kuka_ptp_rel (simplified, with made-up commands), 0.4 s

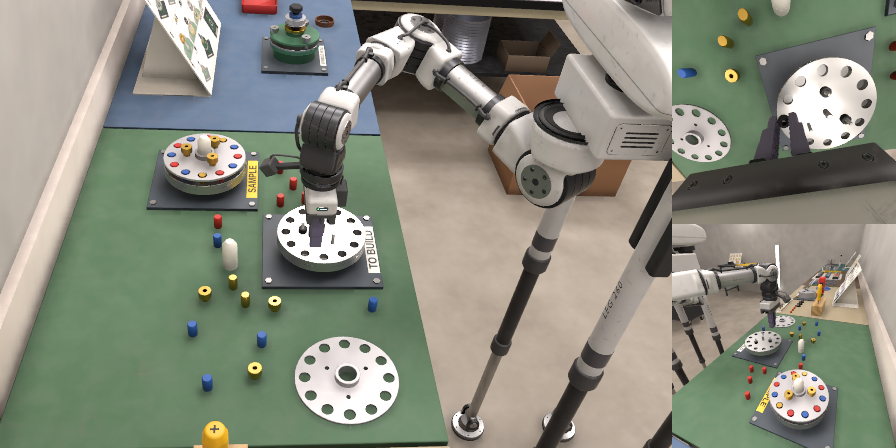R joints 56 105 -82 119 107 -89 63, 653 44 962, 1 0 -100, 2 -100 0, 15. Torso joints 598. Base. Camera 743 895 1729, -11 -75 -65, -99 7 8

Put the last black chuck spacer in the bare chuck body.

PTP_REL {A1 7.20, A2 -0.94, A3 1.60, A4 6.17, A5 0.04, A6 0.05, A7 -0.90}
GRIP(0.0)
